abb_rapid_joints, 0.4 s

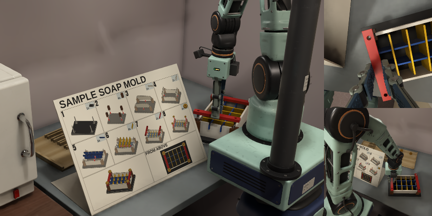R joints 33 15 6 138 -2 28 -48, 312 -141 115, 0 1 -100, 38 -92 -1, 17. Torso joints 427. Base. Camera -543 996 796, 62 -65 -43, -71 -70 3
MoveAbsJ [32.6,15.0,5.8,137.7,-1.8,27.7,-48.0], vmax, fine, tool0;
g_MoveTo 17.0;
Set_torso [426.6];
Set_base [0.0,0.0,0.0];

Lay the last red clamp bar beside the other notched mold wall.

MoveAbsJ [32.2,16.7,5.6,138.0,-2.2,25.7,-47.6], vmax, fine, tool0;
g_MoveTo 8.3;
Set_base [0.1,-0.1,0.0];
